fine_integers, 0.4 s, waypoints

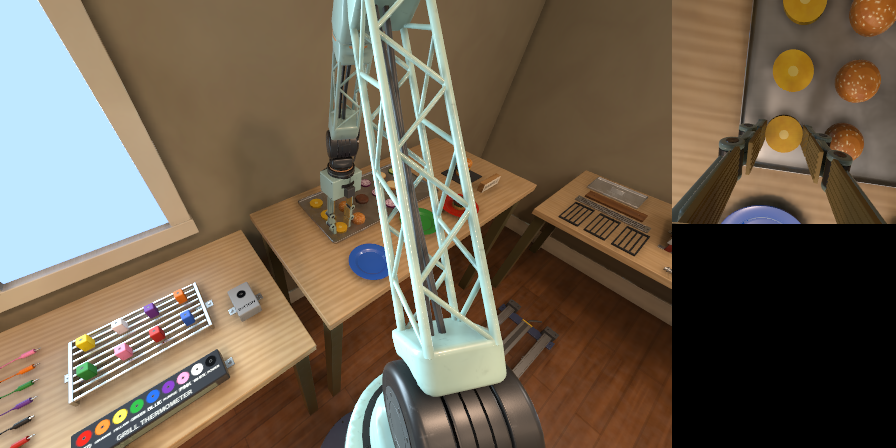R 663 -289 29, 0 0 -100, 0 -100 0, 54. Camera 47 163 765, 59 -41 -69, -57 -82 0
66307,-28908,2914,-31393,25,51,5370

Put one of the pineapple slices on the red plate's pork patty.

66374,-28809,2914,-31393,22,51,5083
